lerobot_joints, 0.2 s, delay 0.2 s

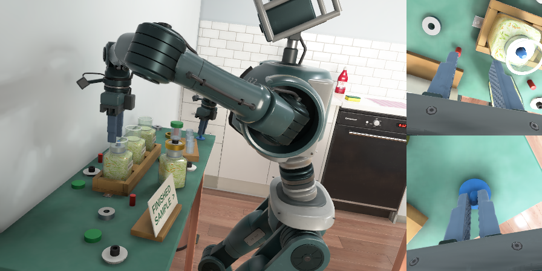R joints 115 111 -124 120 -107 78 -144, 294 -493 33, 13 -6 -99, -39 -92 0, 11. L joints 117 33 -111 100 -69 81 -115, 457 132 187, 1 0 -100, 7 -100 0, 40. Torso joints 363. Base. Camera 145 935 485, 9 -95 -31, -98 -13 11
{"right_j1.pos": 114.7, "right_j2.pos": 110.6, "right_j3.pos": -123.8, "right_j4.pos": 119.7, "right_j5.pos": -107.4, "right_j6.pos": 78.4, "right_j7.pos": -144.1, "right_grip.pos": 10, "left_j1.pos": 116.8, "left_j2.pos": 33.0, "left_j3.pos": -111.0, "left_j4.pos": 99.6, "left_j5.pos": -69.2, "left_j6.pos": 81.2, "left_j7.pos": -115.1, "left_grip.pos": 36, "t1.pos": 362.8, "forward.pos": 0.0, "left.pos": 0.0, "turn_left.pos": 0.0}

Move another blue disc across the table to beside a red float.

{"right_j1.pos": 114.8, "right_j2.pos": 110.6, "right_j3.pos": -123.8, "right_j4.pos": 119.8, "right_j5.pos": -107.3, "right_j6.pos": 78.5, "right_j7.pos": -144.1, "right_grip.pos": 6, "left_j1.pos": 117.8, "left_j2.pos": 47.9, "left_j3.pos": -115.3, "left_j4.pos": 107.6, "left_j5.pos": -73.6, "left_j6.pos": 81.3, "left_j7.pos": -125.8, "left_grip.pos": 36, "t1.pos": 362.3, "forward.pos": -0.2, "left.pos": -0.2, "turn_left.pos": 0.0}
